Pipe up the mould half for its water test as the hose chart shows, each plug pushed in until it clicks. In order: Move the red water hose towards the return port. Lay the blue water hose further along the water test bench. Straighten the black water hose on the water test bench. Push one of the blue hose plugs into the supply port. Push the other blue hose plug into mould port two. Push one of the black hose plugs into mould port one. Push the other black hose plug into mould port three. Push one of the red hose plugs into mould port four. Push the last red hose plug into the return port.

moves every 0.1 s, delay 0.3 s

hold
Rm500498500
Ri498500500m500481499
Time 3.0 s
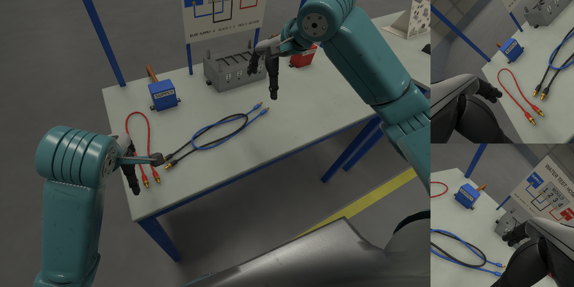C551 R535576367500600500463500593096t515488623i521606624m504606625e598566315 L457598315500600500537500407096t515512623i521394624m504394625e442602247 E479552

Ri496500500m500456485
Ri495500500m501445462
Rm502459456
Ri498500500m502483469
hold
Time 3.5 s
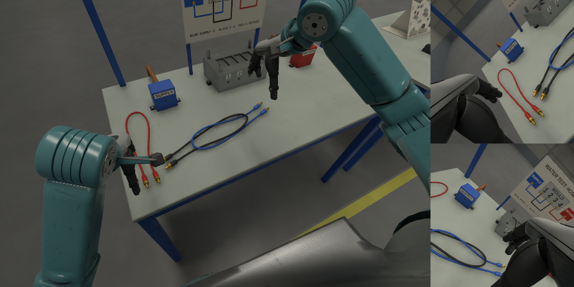C551 R535576367500600500463500593080t515488623i517606624m504561609e598566315 L457598315500600500537500407096t515512623i521394624m504394625e442602247 E479552

Rm500499494
Ri500499500m500500496
R492500498500497500500t500506501i500494501m500500497 L492497498500502500500
R479501494500493500500t500511501i499489501 L480492495500506500500e497501497
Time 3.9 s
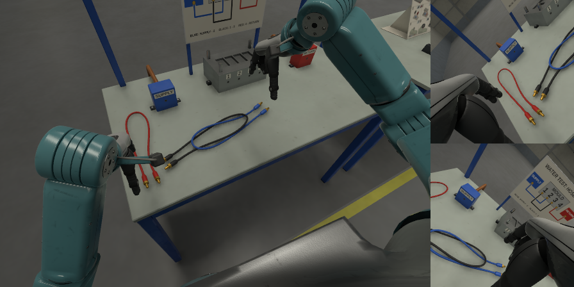C551 R535576367500600500463500593072t515488623i516605624m506544577e598566315 L457598315500600500537500407096t515512623i521394624m504394625e442602247 E479552

R465502490500490500500t500512501i499486498 L467486493500509500500e516503496
R456502487500487500500t500511499i500486492 L467487492500509500500e534502499
R463502489500488500500t500511493i501487485 L481494494500506500500e526501500
R482501495t500513485i501489486 L494499498500502501500e510500500
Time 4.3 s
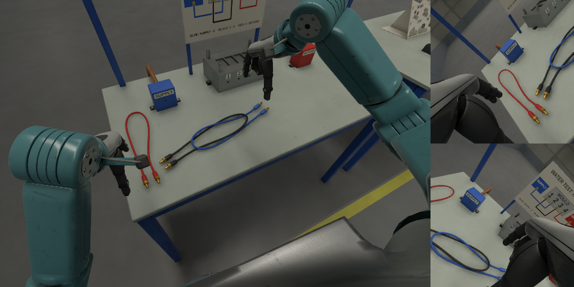C551 R527577365500600500455500589055t515498624i515593625m506544575e593568317 L449595313500600500529500404096t515512623i521394624m504394625e444603246 E479552

Rt500510484i501490491
Rt501509489i501490497
Rt501511495i501491499
R500501500t501510498 L500501500
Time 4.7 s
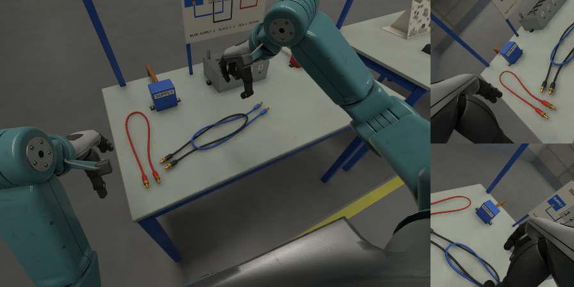C551 R517577362500600500446500584031t516514611i516576609m506544575e587569320 L444593311500600500524500403096t515512623i521394624m504394625e451603246 E479552

R500504500t501509499e500504500 L500504500e501504501
R500510500t500503498i501494497m500500498e499510501 L500510500e502509502
R500515501t500496500i501497500m500500499e499517502 L500516501499500500500e501515502
R500520501t500500501i500499501m500500501e499521502 L499523502499500499500e500520501
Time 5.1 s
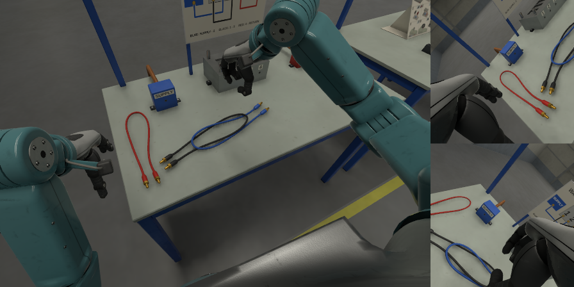C551 R517577362500600500446500584015t517525606i517568608m506544575e587569320 L444594311500600500524500403096t515512623i521394624m504394625e451603246 E479552

R500525500t501502501m500500501e500524502 L499529502498500499500e500523499
R500527500499500500500e500525501 L499532502e500525497
R500525501t500504498i500495498m500500499e500524502 L500530502499500500500e499524497
R500523500t501511495i502488494m500500497e500523502 L500528501498500499500e499523499
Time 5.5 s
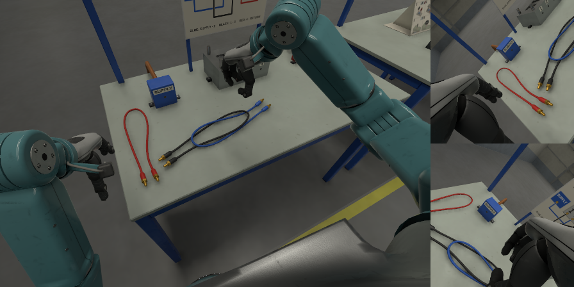C551 R518579360500600500446500584013t517526607i518565608m506544574e588570318 L444596310501600498524498403096t515512623i521394624m504394625e452604244 E479552

R500520500t500501500i500501500m500500501e499521503 L499524501e500521502
R500520500m500500501e499521503 L499524502e500521502
R500520500e500522503 L500526502499500500500e500522501
R500520500e500522504 L500526501498500499500e499522502
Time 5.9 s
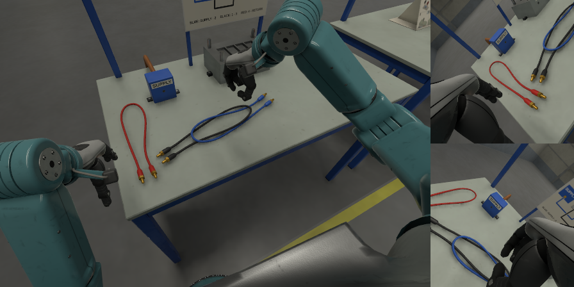C551 R519580358500600499446501584002t518534604i519558605m506543573e589571317 L445599308502600496524496403096t515512623i521394624m504394625e453605242 E479552

R500520500e500522504 L499526501498500499500e499522502
R500521500e500522504 L499527502498500499500e500522502
R500521500e500522504 L499527502e500523501
R500520501e500522504 L500526502498500500500e499523502
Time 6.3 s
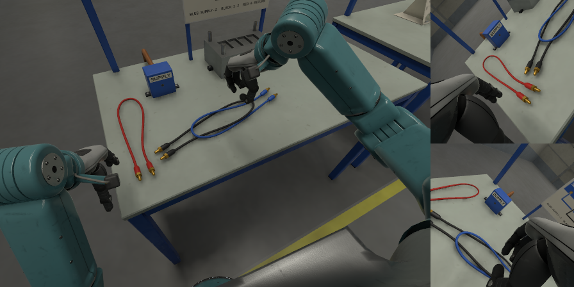C551 R520579355500600499446501584010t518529606i518565608m506543574e590572315 L446601306503600494524493403096t515512623i521394624m504394625e454605239 E479552

R500520500e500522504 L499528502498500500500e499522501
R500521500e500522504 L499528502498500499500e500522501
R500520500e500522505 L499526501498500499500e500522502
R500519500e500521505 L500526501498500499500e499522502
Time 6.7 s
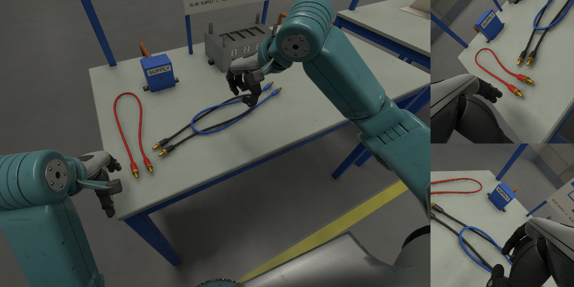C551 R521579352500600499446501584010t518529606i518565608m506543574e591572314 L447604304503600491524491403096t515512623i521394624m504394625e455606237 E479552

R500518499e500521505 L500526502498500499500e499522502
R500516499e499519506 L499523502498500499500e499521505
R499511501e499516507 L499524500e500519504
R499506502500500500500e499508505 L499523499e500511501
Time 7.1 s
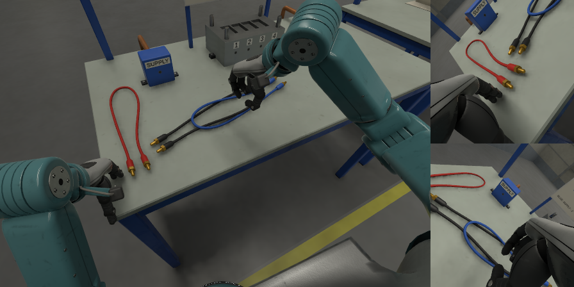C551 R522579349500600499446501584010t518529606i518565608m506543574e592572313 L448605302504599490524490404096t515512623i521394624m504396624e455606235 E479552

R499501502 Lm501494504
Lm501493504
Lm501492504
Lm501492504
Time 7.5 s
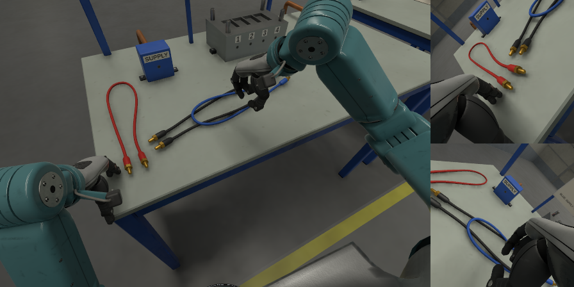C551 R523576347500600500446500584010t518529606i518565608m506543574e593572313 L448601301502600495524495403096t515512623i521394624m504398622e456606235 E479552

R498502502 Lm501491504
R490502499500497499500e498496503 Lm501490504
R479503496500493499500e494493507
R480503497500494500500e493496507 Lm501488502
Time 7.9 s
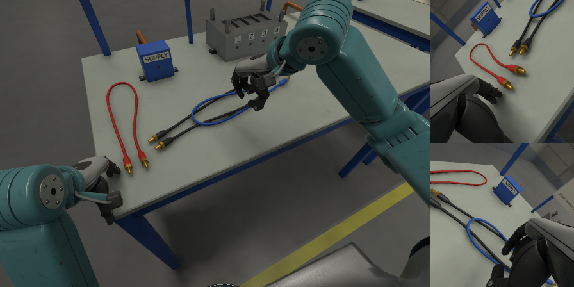C551 R523576347500600500446500584010t518529606i518565608m506543574e592572313 L448601301502600496525496403096t515512623i521394624m504398624e456607234 E479552

R489503500
Lm501487501
Lm501486501
hold
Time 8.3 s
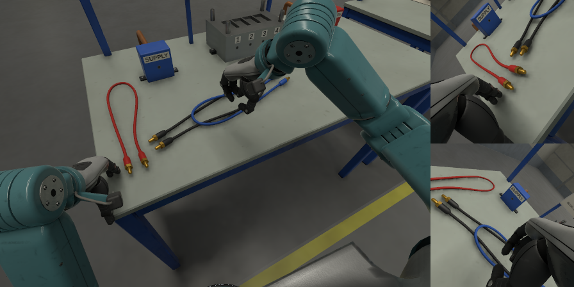C551 R517577345500600500440500580010t518529606i518565608m506543574e590570315 L448600301502600497525497403096t515512623i521394624m504398625e456607234 E479552

Lm501485500
R499502504
R498503505 Lm501484499
R498503506
Lm501483499
hold
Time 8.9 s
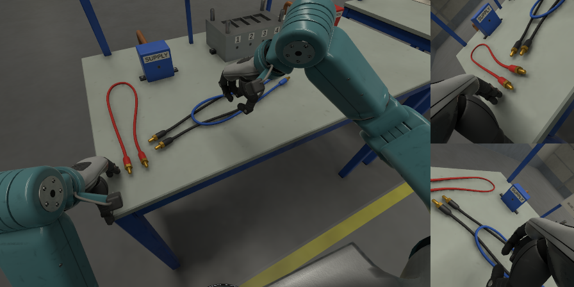C551 R517577345500600500440500580010t518529606i518565608m506543574e590570315 L448600301502600497525497403096t515512623i521394624m504397626e456607234 E479552

R498502503 Lm501482498
hold
Lm501481498 B502498500
B509490503
Lm501480497 B520479506
Lm502479497 B529469508
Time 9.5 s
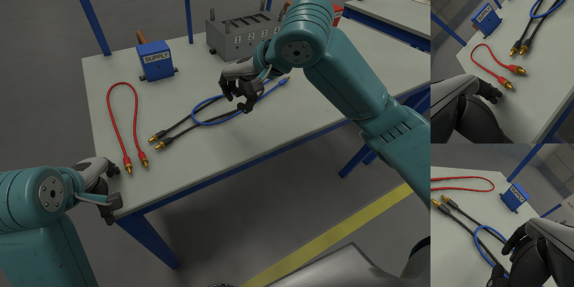C551 R517577346500600500440500580010t518529606i518565608m506543574e590570316 L448600300502600497525497403096t515512623i521394624m504397626e456607235 E479552

Lm504480497 B533465508
B531466508
Lm506496500 B525473507
Lm504506503 B515484505
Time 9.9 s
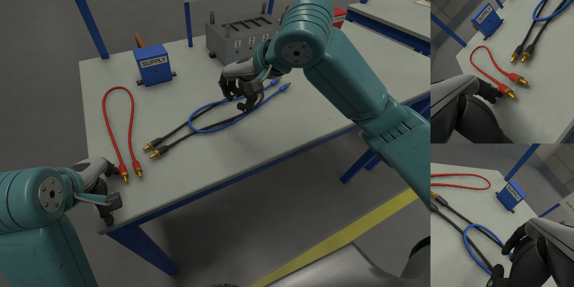C551 R517577346500600500440500580010t518529606i518565608m506543574e591570318 L448601300502600497526496403096t515512623i521394624m501387624e457607236 E479552

Li503500500m503510504
Lm503512504 B500500500
Li504500500m503515505
Li504501501m502519506 B501499500
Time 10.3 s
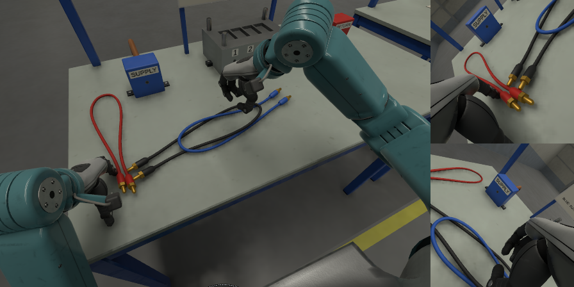C551 R517577345500600500440500580010t518529606i518565608m506543574e590570315 L448601300503600496526496404096t515512623i517395624m504376621e456607233 E479552

Li505501501m502522506 B502497501
Lm501524506 B503496501
Li506499500m501526506 B504496501
Li506499500m502527506 B505495501
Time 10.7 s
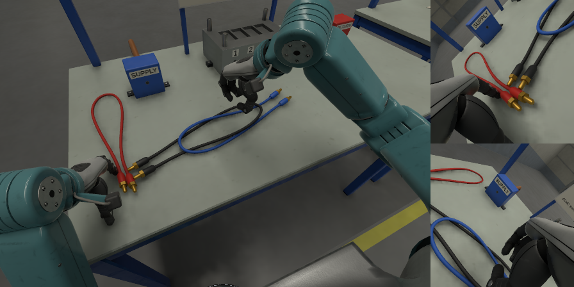C551 R517577346500600500440500580010t518529606i518565608m506543574e590570316 L448601301503600497526496403096t515512623i518395624m505377621e456607234 E479552

Li505498499m503528506 B505495501
Lm504528506 B505494501
Lm505527505 B505494502
Li501495498m506526505 B505494502
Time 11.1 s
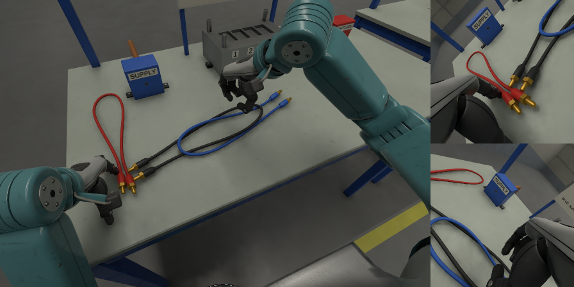C551 R517577345500600500440500580010t518529606i518565608m506543574e591570316 L447601301502600497526497404096t515512623i523396625m502385622e456607234 E479552

Li500493498m506525505 B506493502
Li500492497 B507493501
Li499493497m508520505 B507493501
Lm509516505 B507493502
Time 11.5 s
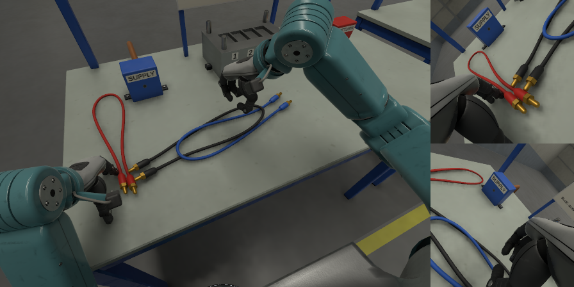C551 R517577345500600500440500580010t518529606i518565608m506543574e591570316 L447601301501600497527497404096t515512623i524399626m499394623e456607234 E479552

Li499497499m510512505 B507492502
Li499498499m510508504 B507492502
Li499500500m510503504 B507492502
Lm510496505 B507492502
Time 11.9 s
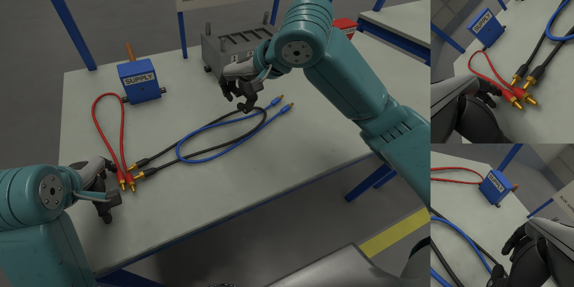C551 R517577346500600500440500580010t518529606i518565608m506543574e591570316 L447600301501600497528497404096t515512623i523392623m499406625e456606235 E479552

Li499500500m510492505 B507493502
Li500501500m510488505 B506493502
Lm509484505 B506493502
Li501501500m508480504 B507493502
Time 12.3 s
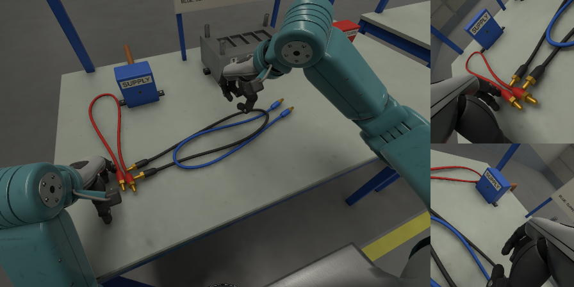C551 R517577346500600500440500580010t518529606i518565608m506543574e590570316 L447601301501600495527495404092t515512623i521392623m504417625e456606236 E479552

Li501502500m508474504 B507493501
Li501503501m508468503 B506493501
Li501504501m509464502 B505494501
Li502505502m508460501 B505495502
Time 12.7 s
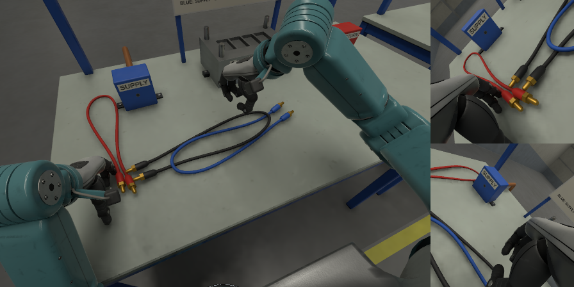C551 R517577346500600500440500580010t518529606i518565608m506543574e591570316 L447601300502600493527493404087t515512623i520395624m507425624e456606236 E479552

Li502507502m507458499 B505495502
Li503508502m509448494 B504496501
Li503508502m508447492 B503496500
Li502508503m506452493 B503497501
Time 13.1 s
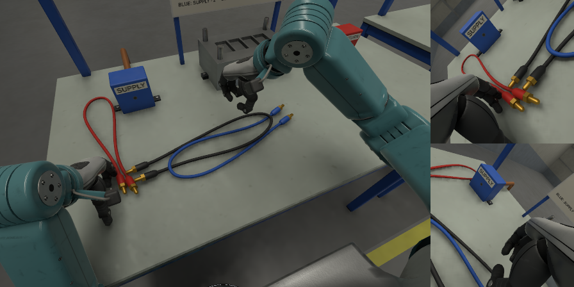C551 R517577346500600500440500580010t518529606i518565608m506543574e590570316 L447601300502600494527493404087t515512623i519398624m508423624e456606236 E479552

Li501508502m504460490 B503498501
Lm495493497 B502498501
Li503504501m493505502
L502522499i503502500m492509504
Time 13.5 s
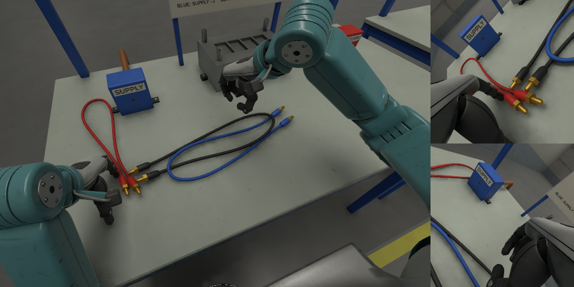C551 R517577346500600500440500580010t518529606i518565608m506543574e590570316 L448600301503600496526495404096t515512623i520405627m514373619e456606235 E479552

Li504501500m494512505
Lm496514504
Li505501501m499514504
Lm501510503
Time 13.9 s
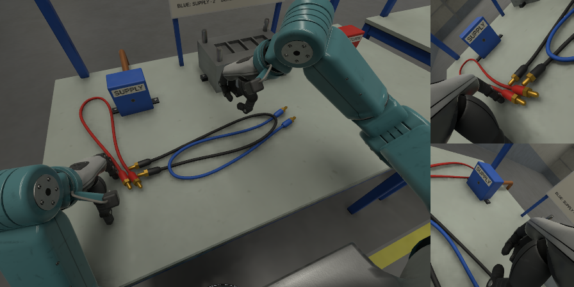C551 R517577346500600500440500580010t518529606i518565608m506543574e590570315 L448600301504600497525496403096t515512623i519406627m505376620e456606234 E479552

hold
Li505501500m501505501
Li505500500m501506501
Lm501507501
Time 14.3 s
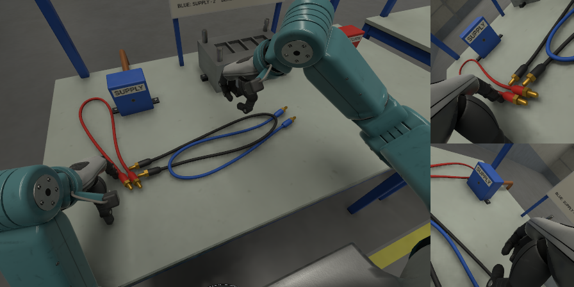C551 R517577346500600500440500580010t518529606i518565608m506543574e590570315 L448600301504600497526496403096t515512623i520406627m504389624e456607234 E479552

Li506499500m501507502
Lm500507502
L499501502500500500500m500507502
L500501502m500508502
Li502499500m500504501
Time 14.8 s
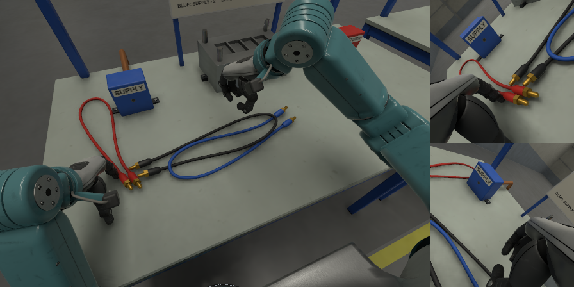C551 R517577346500600500440500580010t518529606i518565608m506543574e590570315 L448601301504600497526496403096t515512623i520407627m505391624e456607234 E479552

Li500499500m500498500
Li499499500m500498500
Li498499500m500498500
Li497499500m500498500
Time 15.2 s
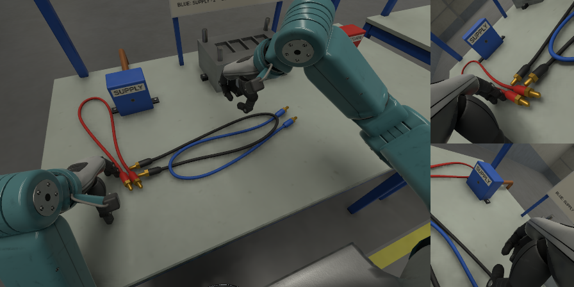C551 R517577345500600500440500580010t518529606i518565608m506543574e590570315 L448600300503600499526498404096t515512623i525406627m504396626e456607233 E479552

Li497500500m500497500
Li498499500
Li499492498m500497499
R500500500 L500500500500500500500i500490498
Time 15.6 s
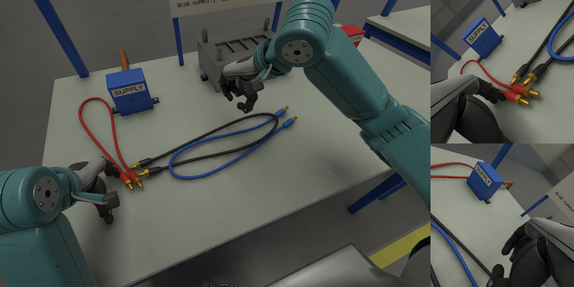C551 R517577345500600500440500580010t518529606i518565608m506543574e590570315 L448600300503600498526497403096t515512623i522405627m504395626e456606234 E479552

Li500490497m500497499
Li500493498m500499500
Li500495498m500501500
Li500498499
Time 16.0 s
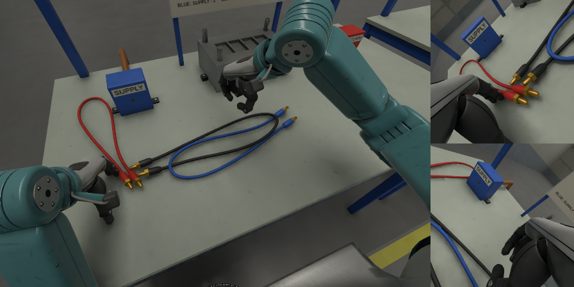C551 R517577345500600500440500580010t518529606i518565608m506543574e590570315 L448600300503600498526497403096t515512623i521398625m504393625e456606233 E479552

hold
Li500499500 E506502
E526509
E554518
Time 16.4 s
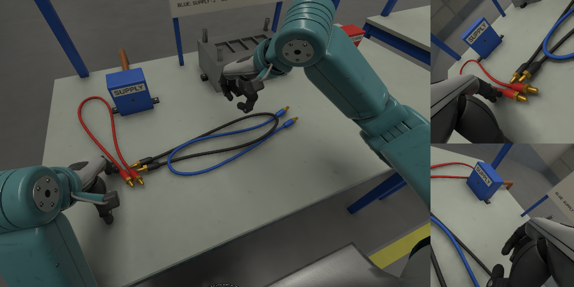C551 R517577345500600500440500580010t518529606i518565608m506543574e590570315 L448600300503600497526497403096t515512623i521396625m504393625e456606234 E479552

E576525
E578525
E558519
hold
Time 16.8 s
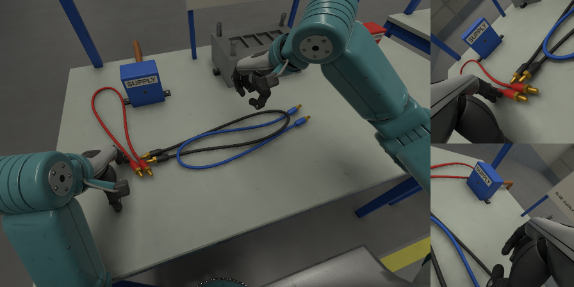C554 R532576343500600500452500588010t518529606i518565608m506543574e601569303 L458599308503600497512497401096t515512623i521395624m504393625e457606241 E487554

hold
hold
hold
hold
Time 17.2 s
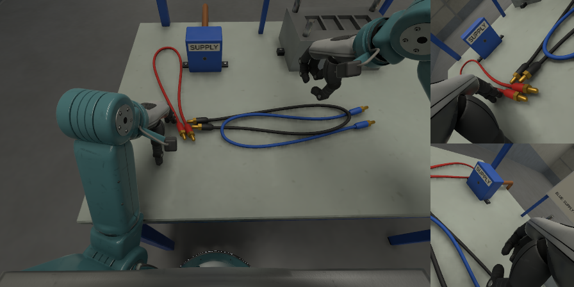C558 R557575335500600500475500597010t518529606i518565608m506543574e614568279 L477598319502600496488497401096t515512623i521394624m504393625e460604254 E501559

hold
Li501499500
hold
R498501501500499500500
R488502503500496500500
R476502505500492500500
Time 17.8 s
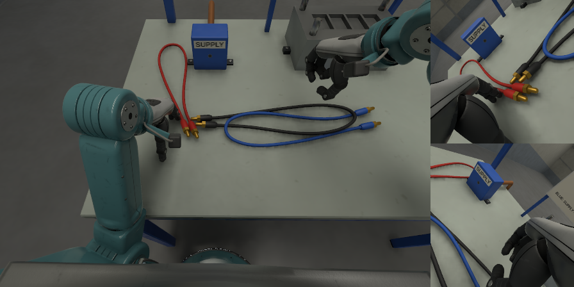C559 R558575335500600500475500597010t518529606i518565608m506543574e615568278 L477598319502600496487497401096t515512623i521394624m504393625e460604254 E501559

R464503508500488500500
R456505510500485500500 Li500499499
R452506510500484500500
R452506510501484500500
